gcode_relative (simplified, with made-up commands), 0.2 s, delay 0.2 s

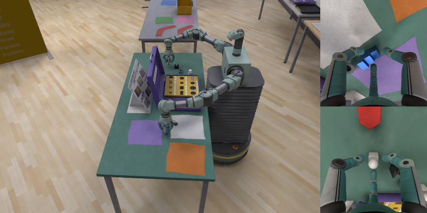R 585 -400 45, 0 0 -100, -87 50 0, 46, tips 0 -31 146, 27 15 147, -27 15 147. L 572 547 38, 0 0 -100, 4 100 0, 50, tips 0 33 147, 28 -17 147, -29 -17 147. Base. Camera 485 1786 1354, 7 -75 -66, -100 -7 -4

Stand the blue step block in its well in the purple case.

G4 P0
